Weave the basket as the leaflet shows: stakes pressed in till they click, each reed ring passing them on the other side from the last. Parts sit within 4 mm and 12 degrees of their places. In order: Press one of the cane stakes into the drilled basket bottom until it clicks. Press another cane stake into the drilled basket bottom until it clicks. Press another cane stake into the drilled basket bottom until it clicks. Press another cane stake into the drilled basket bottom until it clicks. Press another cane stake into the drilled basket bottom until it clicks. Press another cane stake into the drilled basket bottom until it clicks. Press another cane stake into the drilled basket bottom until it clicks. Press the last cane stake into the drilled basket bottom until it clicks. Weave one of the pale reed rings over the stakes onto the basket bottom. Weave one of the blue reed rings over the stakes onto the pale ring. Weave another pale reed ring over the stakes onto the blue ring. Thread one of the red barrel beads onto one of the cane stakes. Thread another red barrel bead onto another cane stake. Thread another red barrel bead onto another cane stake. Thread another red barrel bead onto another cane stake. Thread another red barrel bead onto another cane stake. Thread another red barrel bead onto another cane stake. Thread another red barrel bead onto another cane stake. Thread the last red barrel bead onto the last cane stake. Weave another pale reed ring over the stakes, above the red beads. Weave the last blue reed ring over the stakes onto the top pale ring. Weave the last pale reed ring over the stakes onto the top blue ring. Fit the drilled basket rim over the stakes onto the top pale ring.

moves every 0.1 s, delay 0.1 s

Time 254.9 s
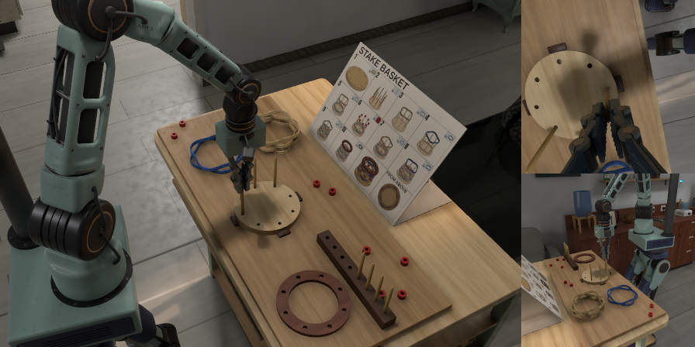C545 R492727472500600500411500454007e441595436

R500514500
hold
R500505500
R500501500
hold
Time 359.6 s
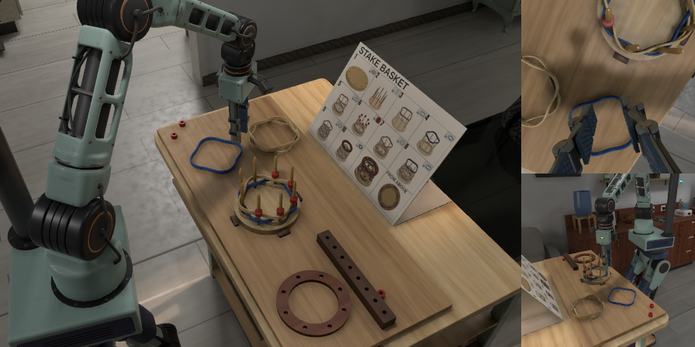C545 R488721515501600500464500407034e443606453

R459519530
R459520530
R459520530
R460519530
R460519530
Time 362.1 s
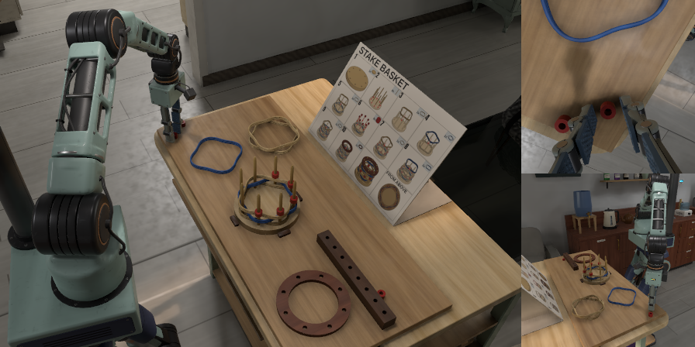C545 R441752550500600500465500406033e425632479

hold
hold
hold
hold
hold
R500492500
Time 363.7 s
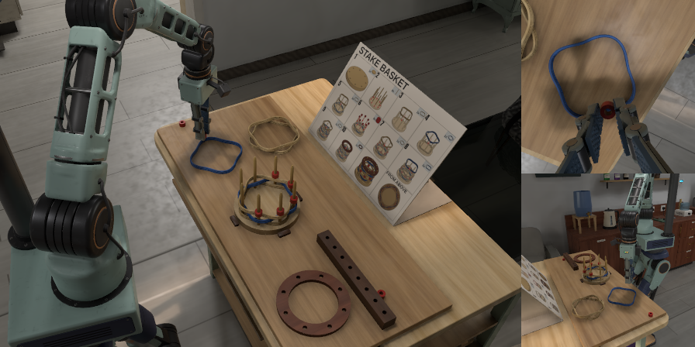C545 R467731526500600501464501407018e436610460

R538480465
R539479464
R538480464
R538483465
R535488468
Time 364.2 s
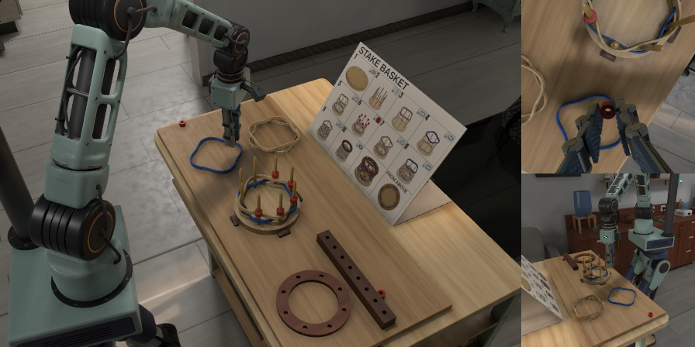C545 R488719506500600500464500407018e443601447

R526496477
R516504485500500499500e503500499
R508505493
hold
hold
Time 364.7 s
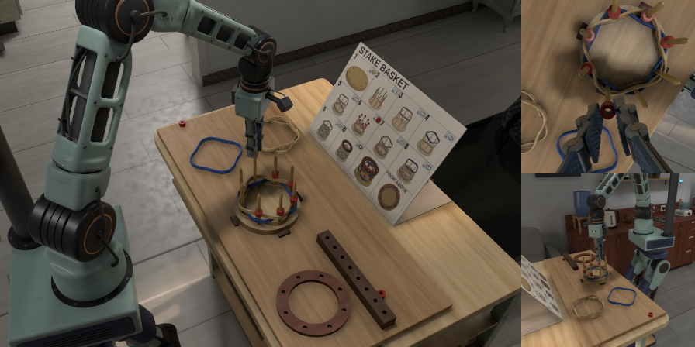C545 R500718495500600500464500407018e446600443

hold
R500504500
R500507501
R500510501
R500510500
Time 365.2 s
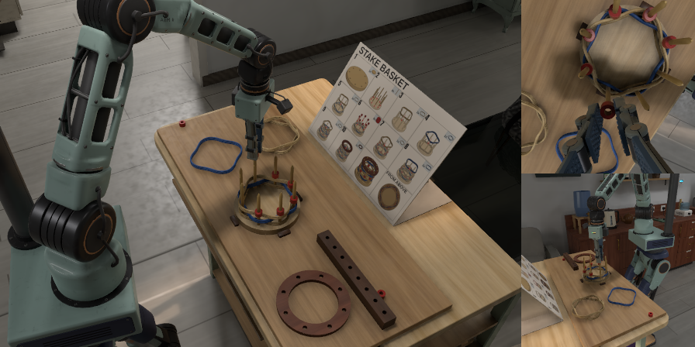C545 R500720495500600500464500407018e447600444

R500511500
R500513500
R500521500
R499528500
R499528501
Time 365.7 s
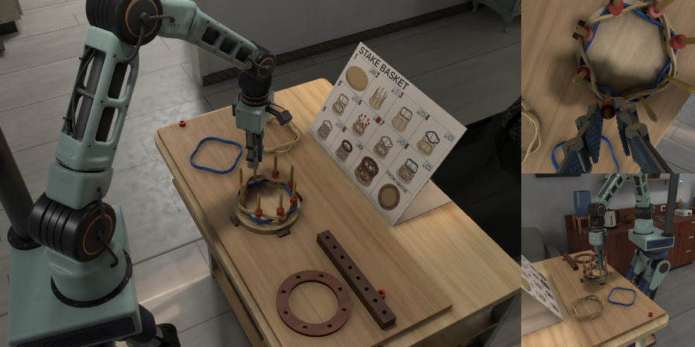C545 R500728495500600500464500407018e449603447

R500524501
R500516500
R500510500
R500505500
hold
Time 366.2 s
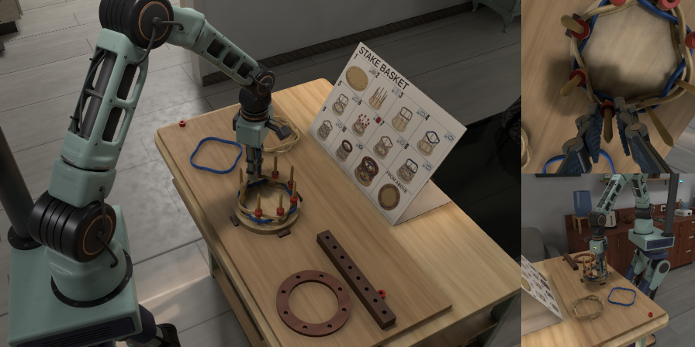C545 R500738495500600500464500407018e452607452

hold
R500501500500500501510
hold
hold
hold
hold
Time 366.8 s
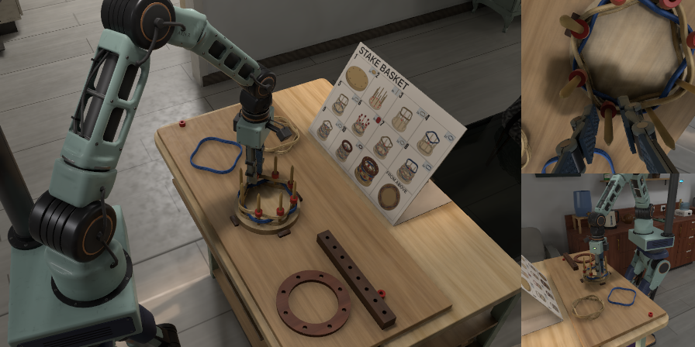C545 R500738495500600500464500407028e453608452

hold
R500487500
R500472500
R500458500
R498452502500500500506
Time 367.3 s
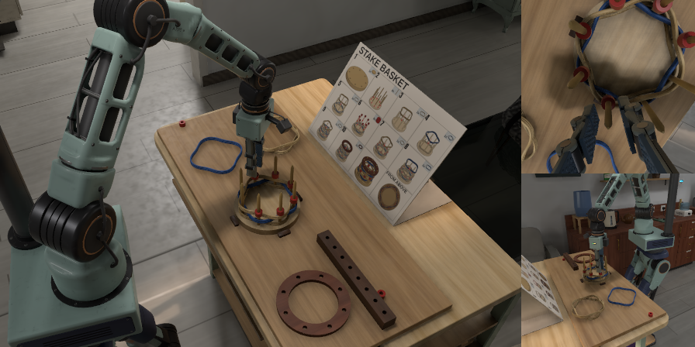C545 R500730495500600500464500407028e451605449

R489463514
R477482528499500500500
R470500538
R468512540
R469517539
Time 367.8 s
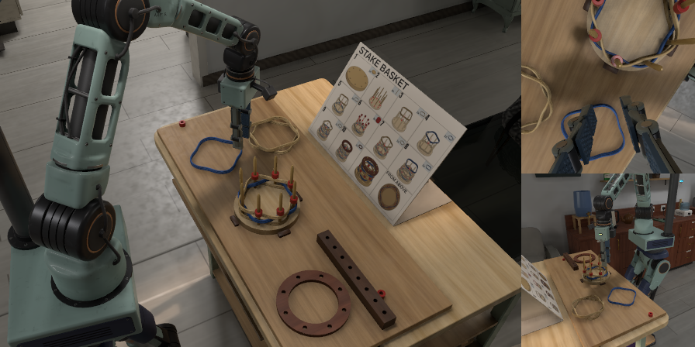C545 R490719508500600500464500407034e444602447

R469518539
R468518538
R468518538
R469517539
R470517539
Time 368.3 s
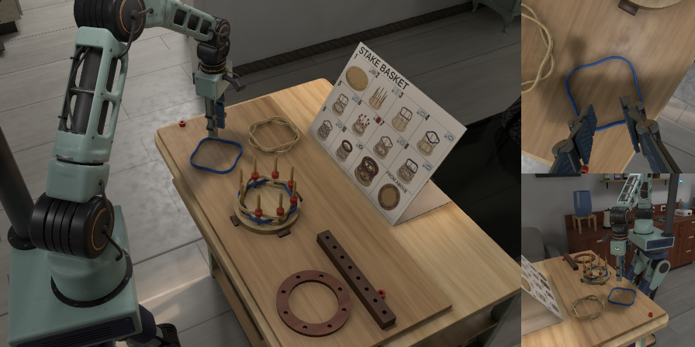C545 R473728529500600499464500407034e439611461

R468518539
R468518539
R469518539
R470517539
R472516536
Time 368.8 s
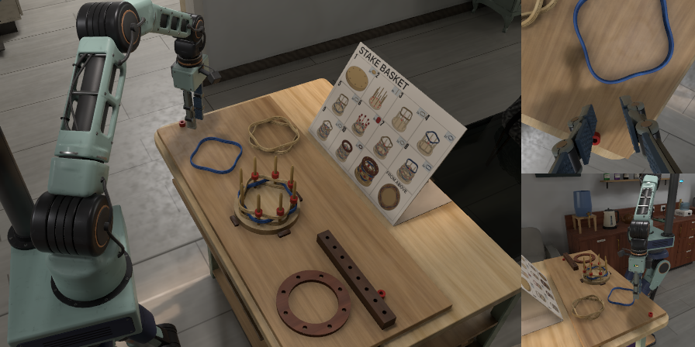C545 R456738550500600499465500406034e433626475

R474515533
R480512525
R487507517
R494503509
R499501503500500501500
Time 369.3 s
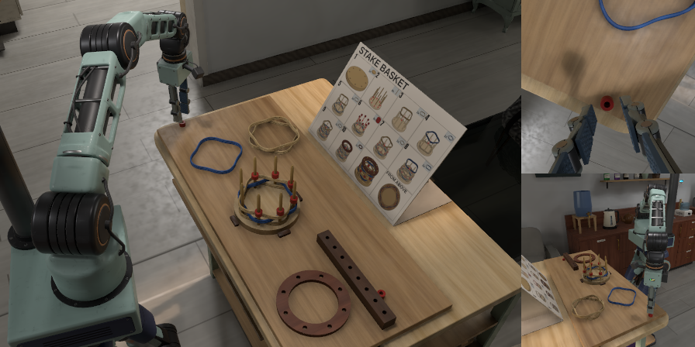C545 R445744564501600500465500406034e428641484

hold
hold
R499505500
R500512500
R500517500
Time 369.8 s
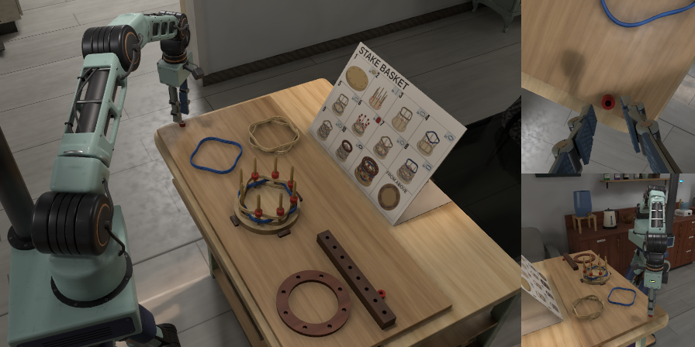C545 R445746564500600500465500406034e429643484

R500517500
R500511500
hold
hold
R500500500501500500466
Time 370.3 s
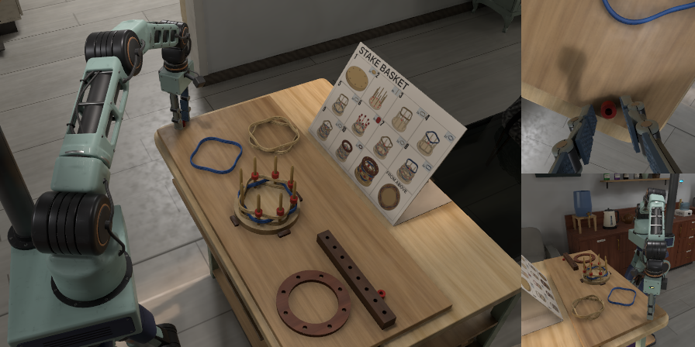C545 R445752564500600500465499406034e429646485

hold
hold
hold
hold
hold
